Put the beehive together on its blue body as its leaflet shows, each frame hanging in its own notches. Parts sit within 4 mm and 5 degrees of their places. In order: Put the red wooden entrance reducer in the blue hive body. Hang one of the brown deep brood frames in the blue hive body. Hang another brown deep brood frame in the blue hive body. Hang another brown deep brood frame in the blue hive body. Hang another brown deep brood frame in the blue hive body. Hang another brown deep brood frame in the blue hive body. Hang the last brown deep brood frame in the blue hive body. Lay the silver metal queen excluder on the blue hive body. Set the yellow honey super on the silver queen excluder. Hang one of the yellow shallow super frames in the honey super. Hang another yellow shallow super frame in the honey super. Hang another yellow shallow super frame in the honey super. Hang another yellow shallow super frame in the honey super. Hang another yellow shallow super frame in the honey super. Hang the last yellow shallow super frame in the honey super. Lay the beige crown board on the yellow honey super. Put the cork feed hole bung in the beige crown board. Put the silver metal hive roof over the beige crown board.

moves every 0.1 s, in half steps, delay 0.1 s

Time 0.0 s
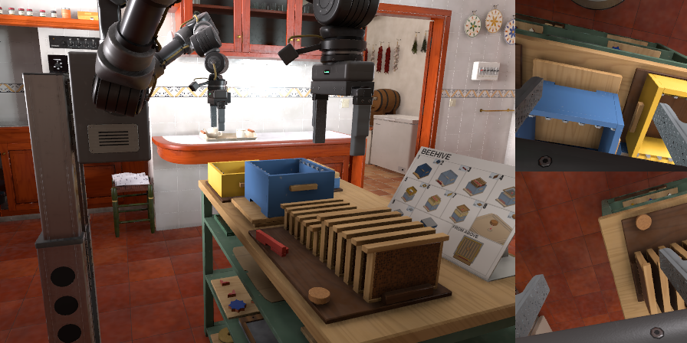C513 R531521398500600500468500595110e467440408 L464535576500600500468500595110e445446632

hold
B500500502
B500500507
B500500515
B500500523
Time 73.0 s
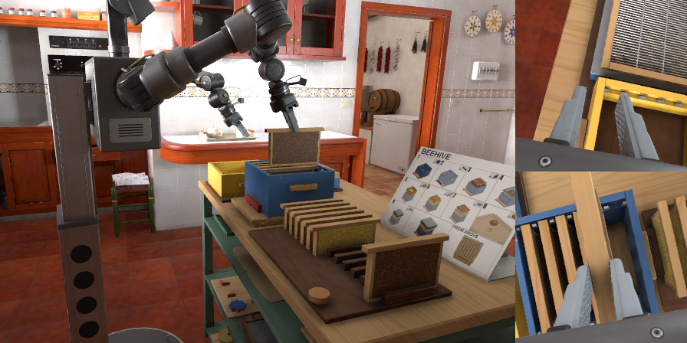C513 R532536573540591515534501406019e505456505 L487557691558579521534500406030e398485711

R500564500
R502582499500498500500
R501594497
R499596498e523556516
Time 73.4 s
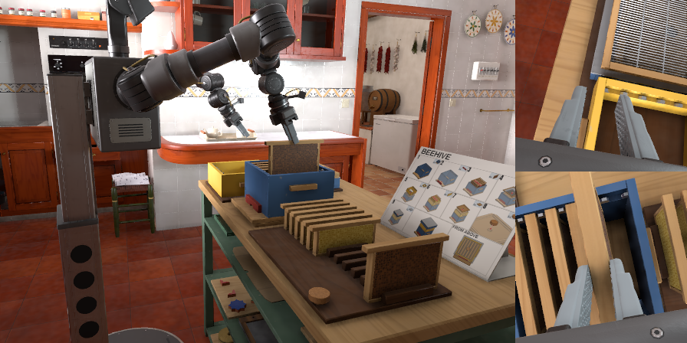C513 R532549574540591514534499406019e508462508 L487557691558579521534500406030e398485711

R497586499
R498574501
R498556501
R500544500
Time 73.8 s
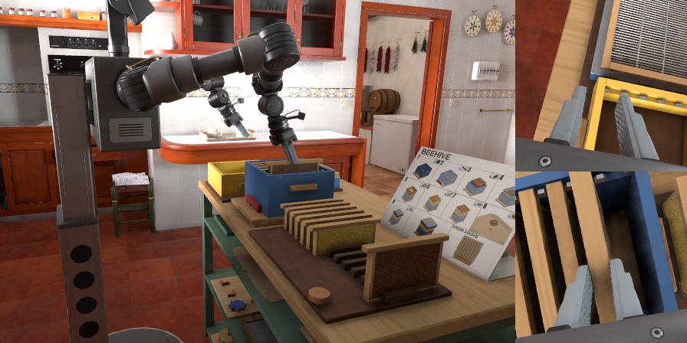C513 R532565574540591514535499406019e512473510 L487557691558579521534500406030e398485711

R499534498
R499528498500500500515
R500514500500500500506
hold
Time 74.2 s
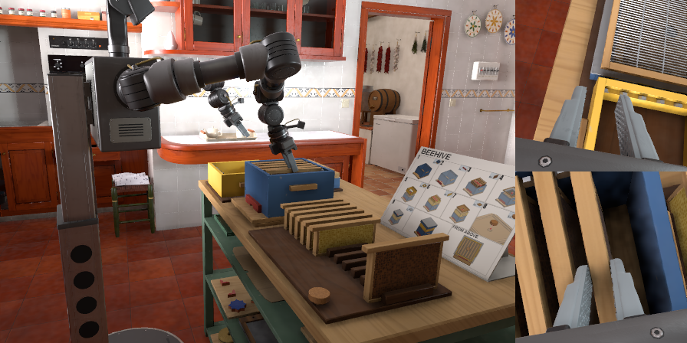C513 R532572573540591514534499406025e514479512 L487557691558579521534500406030e398485711

hold
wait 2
R499480498
R501462493500500500506
R512450468
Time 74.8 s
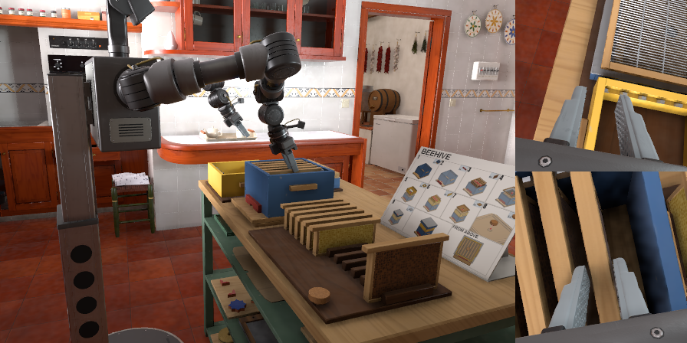C513 R532569573540591514535500406025e513477510 L487557691558579521534500406030e398485711

R525456438e489470426
R539472410e487484403
R546490396
R547500389
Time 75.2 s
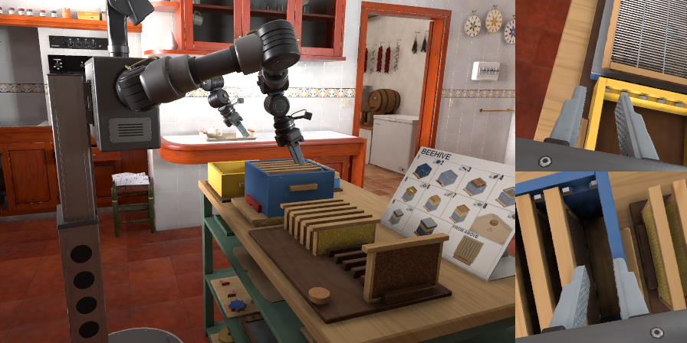C513 R537563561540591514535500406026e511473499 L487557691558579521534500406030e398485711

R547500389
R544500391
R541500390e466520399
R541502390e463532402
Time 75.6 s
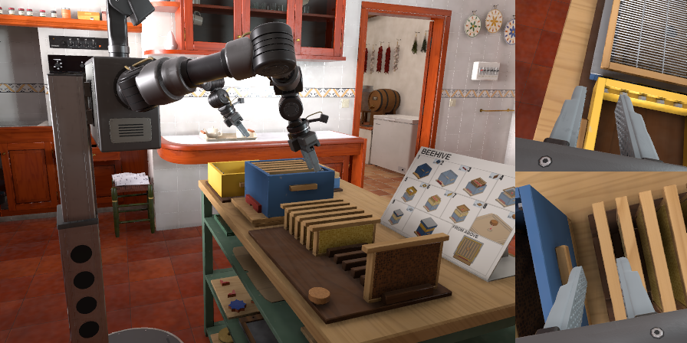C513 R546563539539591514535500406031e507477476 L487557691558579521534500406030e398485711

R540504388e460540406
R540506388e457540414
R540504388e456528425
R538502389e455522433
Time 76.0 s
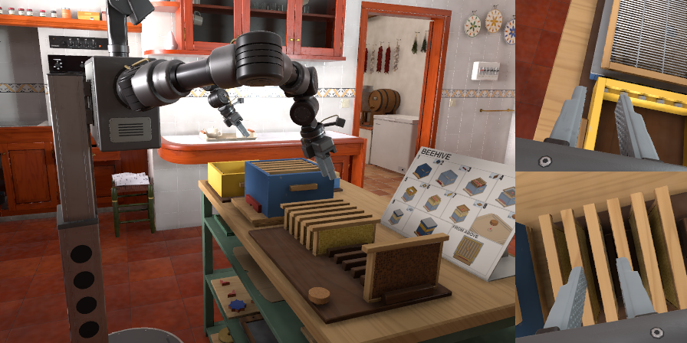C513 R556564515539591514535500406031e497485454 L487557691558579521534500406030e398485711

R536502390
R536502390
R538504389
R538504389
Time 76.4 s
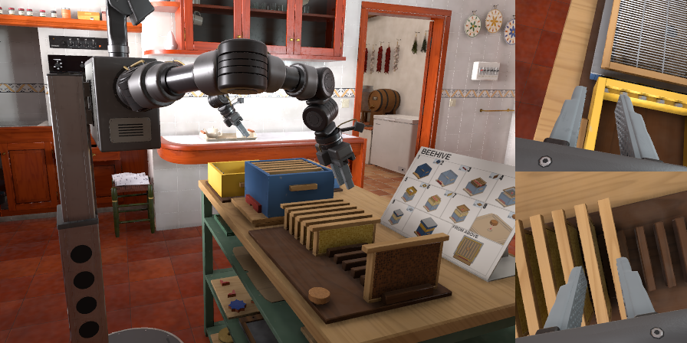C513 R562564496540591514535500406031e491489446 L487557691558579521534500406030e398485711

R538504389
R538504389
R539502391
R536502390
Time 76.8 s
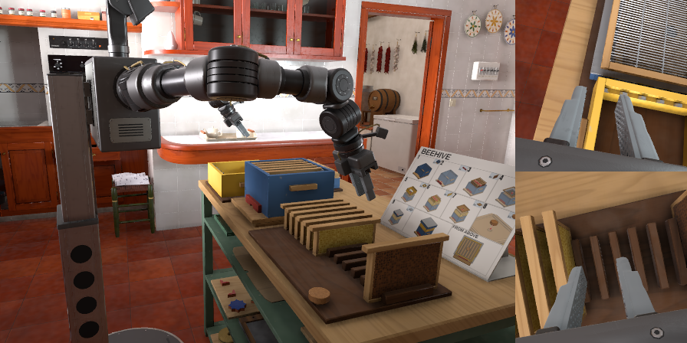C513 R569565474539591514535500406031e487492441 L487557691558579521534500406030e398485711

R538502389
R538504389
R538506393
R532518409
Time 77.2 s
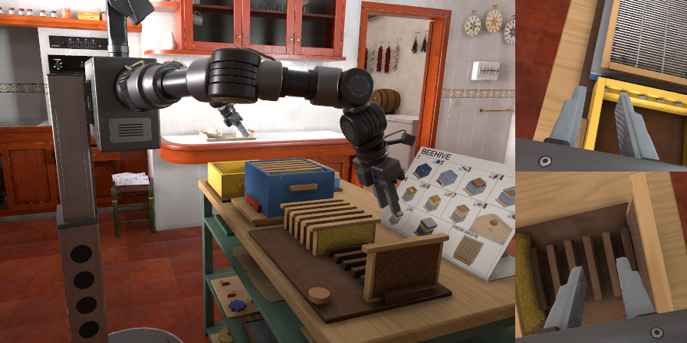C513 R578566449539591515535500406031e489493443 L487557691558579521534500406030e398485711

R526530431
R515538460
R505534482
R500522496
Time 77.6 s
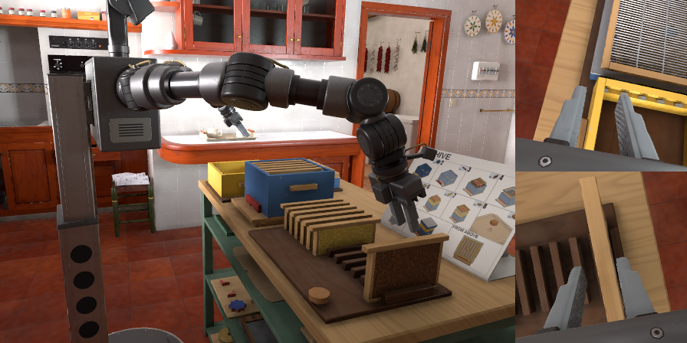C513 R581572440539591514535500406031e494496448 L487557691558579521534500406030e398485711

hold
hold
hold
hold
R500514500502502499500
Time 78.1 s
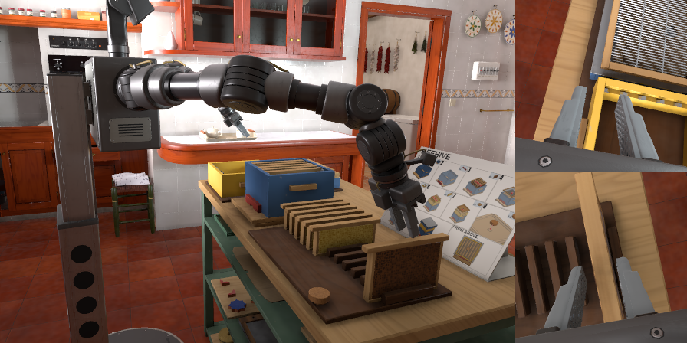C513 R581574439540591514535499406031e494497449 L487557691558579521534500406030e398485711

R499528498
R497536499
R500530500
R498518501
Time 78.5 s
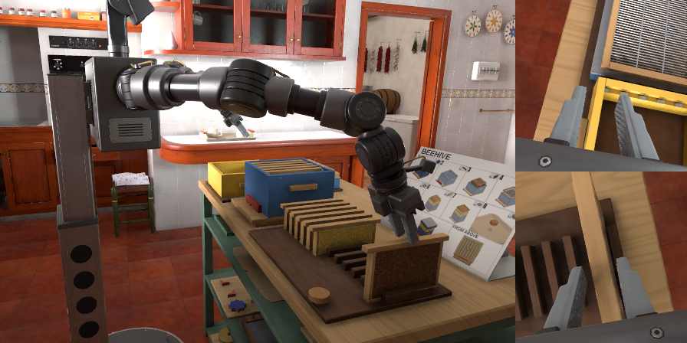C513 R581579439540590514534500406031e494500448 L487557691558579521534500406030e398485711

hold
hold
R500498500500500500469
hold
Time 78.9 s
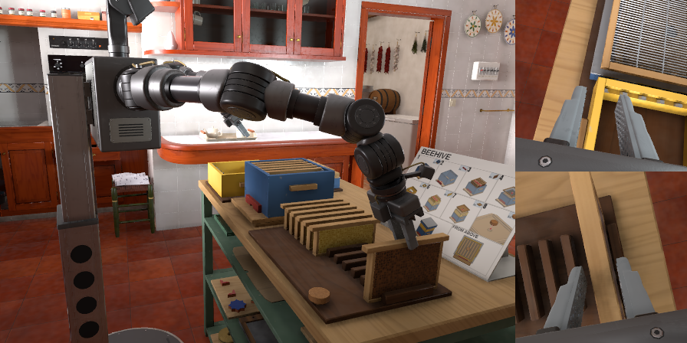C513 R581580439540590514534500406031e494501448 L487557691558579521534500406030e398485711

R500500500
hold
R500496500
R500480500
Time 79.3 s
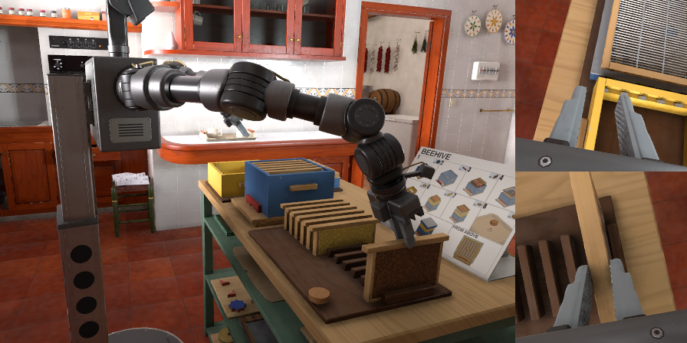C513 R581580439540590514534500406019e494501448 L487557691558579521534500406030e398485711

R500456500
R500422500
R497394503
R494382516
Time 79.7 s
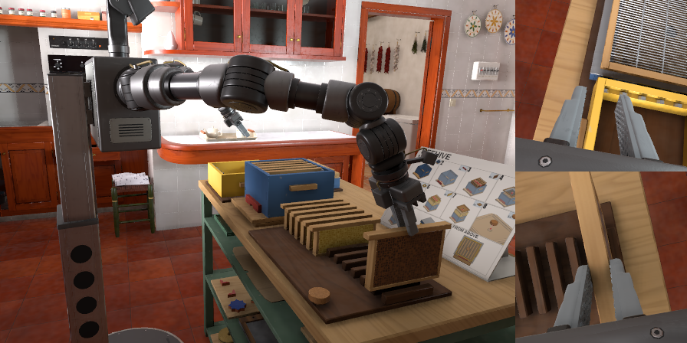C513 R581567439540590514534500406019e494494448 L487557691558579521534500406030e398485711

R487392534
R477420567
R469450593
R462468611
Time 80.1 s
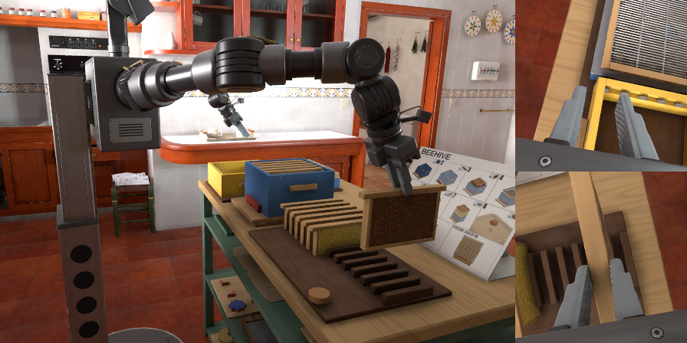C513 R578552448540591514533500406019e490488445 L487557691558579521534500406030e398485711

R461474614
R459478614
R460478616
R460478616
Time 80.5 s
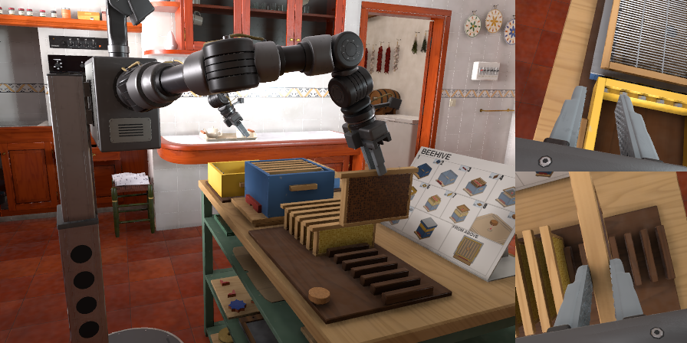C513 R570546472540590514533499406019e486488441 L487557691558579521534500406030e398485711

R460478616
R460480616e520474526
R460478618e527468536
R460478618e529466542
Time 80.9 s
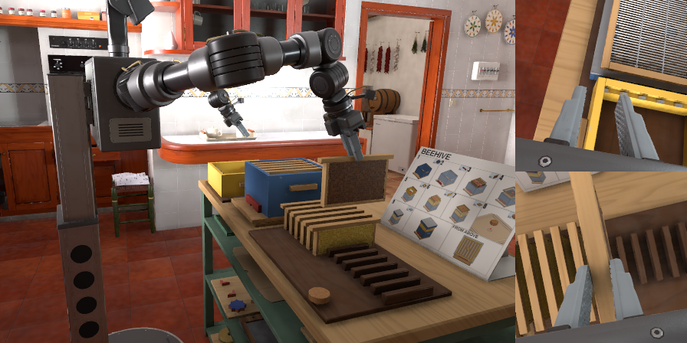C513 R562542495540590514533500406019e489484445 L487557691558579521534500406030e398485711

R460478616e531460550
R460478616e532450558
R461478614e531446565
R459478614e528438573
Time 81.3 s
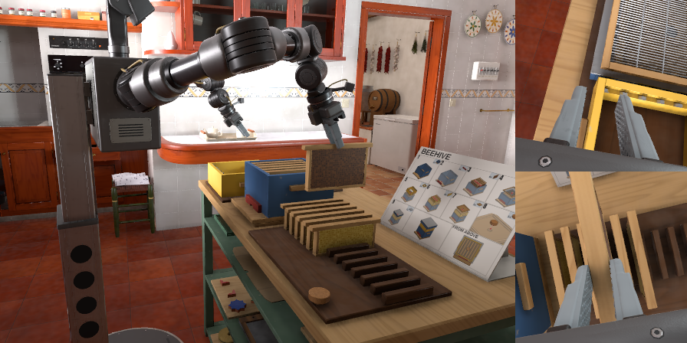C513 R555539514540590514533500406019e494478453 L487557691558579521534500406030e398485711

R459480614e528440582
R458482613e527448586
R456486613
R455492612
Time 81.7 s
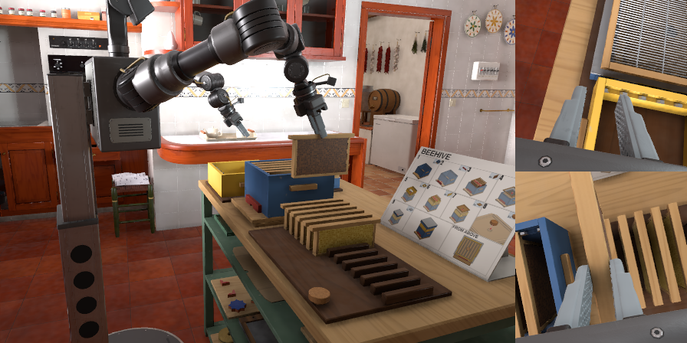C513 R547535537540590514533500406019e500466468 L487557691558579521534500406030e398485711

R453498611e519460601
R454504599e508454597
R458504584e503462586
R468504562
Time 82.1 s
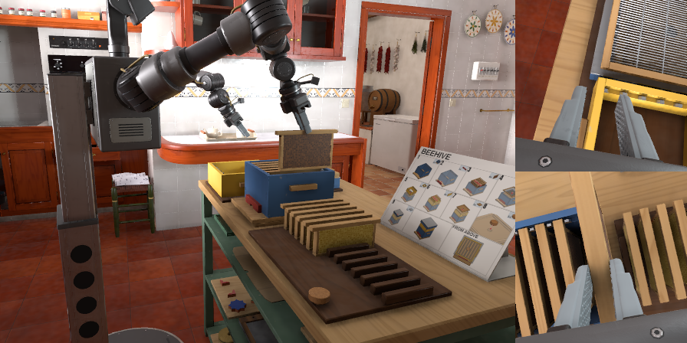C513 R538535559540590514533500406019e503457491 L487557691558579521534500406030e398485711

R479502542
R491502519
hold
hold
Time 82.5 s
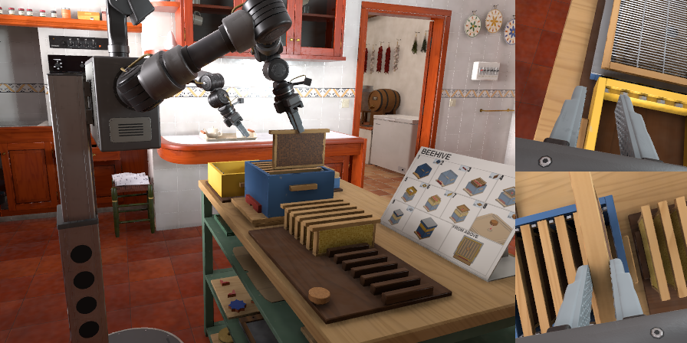C513 R535536565540591514534500406019e504456497 L487557691558579521534500406030e398485711

hold
hold
R498514501
R498536501
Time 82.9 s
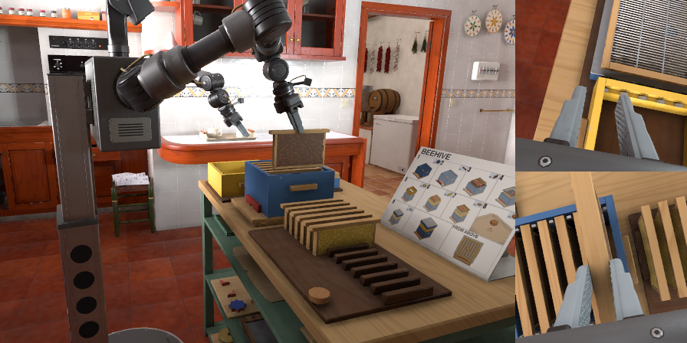C513 R535536565540590515534500406019e504456497 L487557691558579521534500406030e398485711

R500564500498498501500
R502582499
R500594500
R498594501e523554516
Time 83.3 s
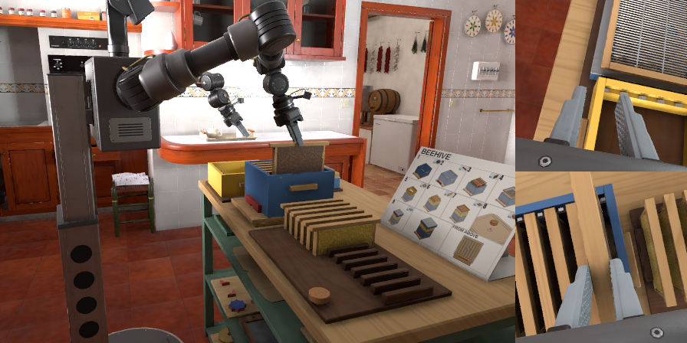C513 R535549565540591514535499406019e507462499 L487557691558579521534500406030e398485711

R497586499e518548516
R499574498
R497558499
R500544500
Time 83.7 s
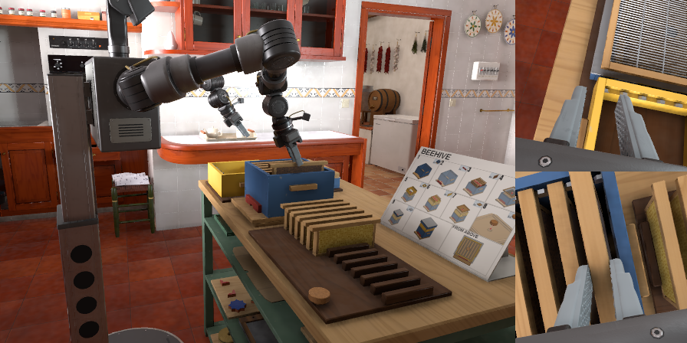C513 R535567565540591514534500406019e512474502 L487557691558579521534500406030e398485711

R500532500
R500526500500500500515
R498524501500500500504
hold
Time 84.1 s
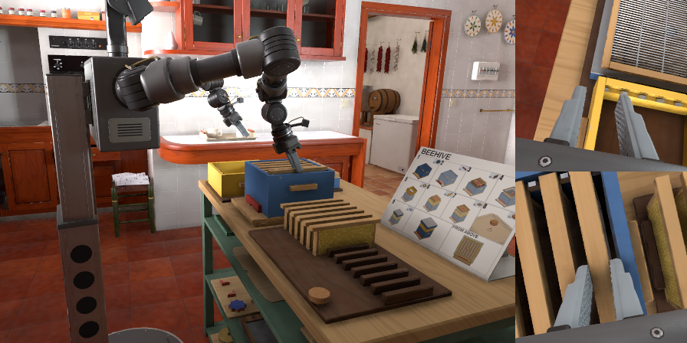C513 R535569566541590515534499406025e513477503 L486557691558579521534500406030e398485711

hold
hold
hold
hold
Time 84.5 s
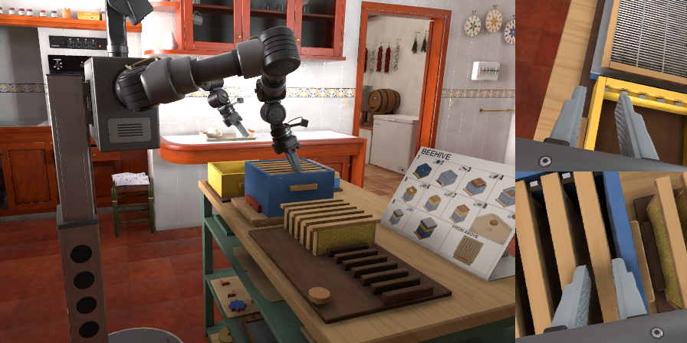C513 R535569566542590514534498406023e513477504 L486557691558579521534500406030e398485711

hold
hold
hold
R499504498 L521504504501500497500
R501486502502500505507 L540510511502500495500
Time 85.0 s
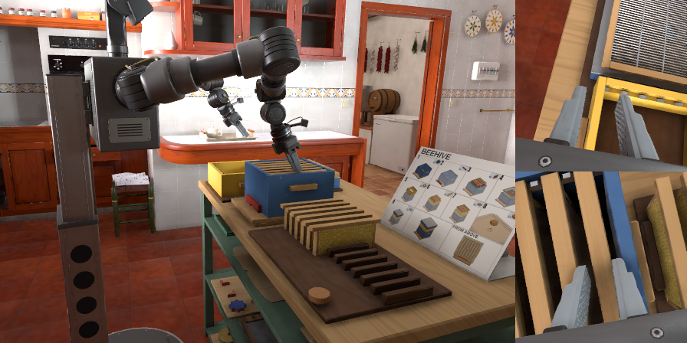C513 R535569566542590513534498406023e513477504 L486557691558579521534500406030e398485711

R503466527505500502500 L567518518504500489500
R506450558507502497500 L584520526505500487500
R507462591509502491500e495478572 L595522532506500484500e547532482
R511486609509502490500e497494591 L600524534505500482500e551532477
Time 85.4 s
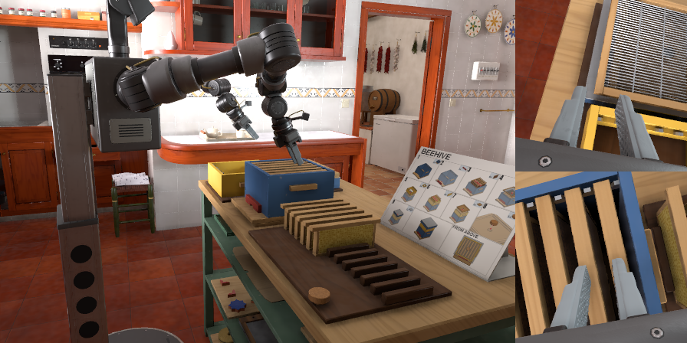C513 R536563572542589516534501406023e512474506 L500560694563574523533500406030e403490709

R516500620510500489500e494508601 L605526534505500482500
R518502619510500489500 L607528534505500482500
R518500615510500487500 L605526530507500482500
R514500616510500487500 L601528530507500482500
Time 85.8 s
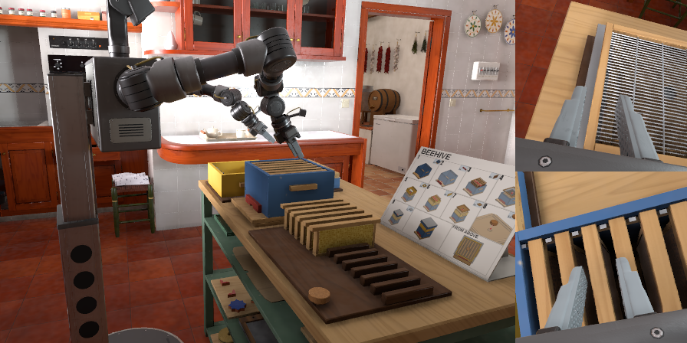C513 R539563595549585521533504406030e511474525 L521566701571566525534500406030e413497704

R512498617511502486500 L594540529506500484500
R513500619511502486500 L585552528506500489500
R515500618511502486500 L566560521503500492500
R517502617512500488500 L549558516
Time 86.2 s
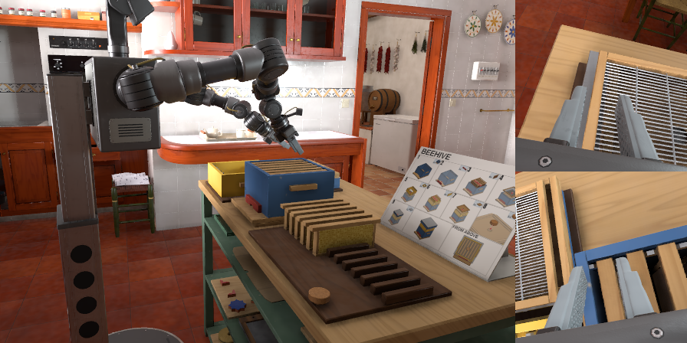C513 R542563621557578527533508406030e505481548 L540575707576559527533500406030e428511692

R516504615512500488500e458532593 L531548510
R518514610510500487500e453542591 L518532507
R524540594508500488500 L508516503
R532566571
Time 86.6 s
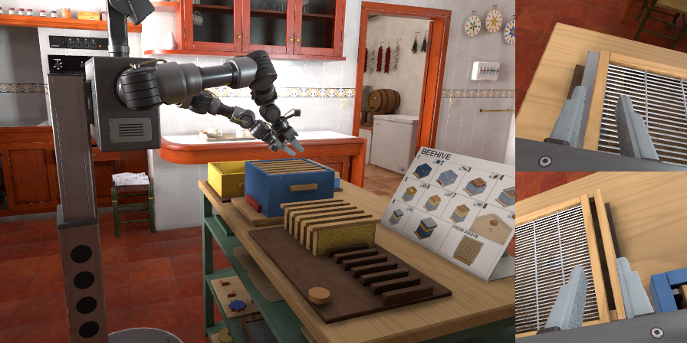C513 R545565640562572531533512406030e499486561 L544582709577558527533500406030e432517686

R533578545505500496500
R531574521e484580523
R522560506e492564508
R515542500e493548505
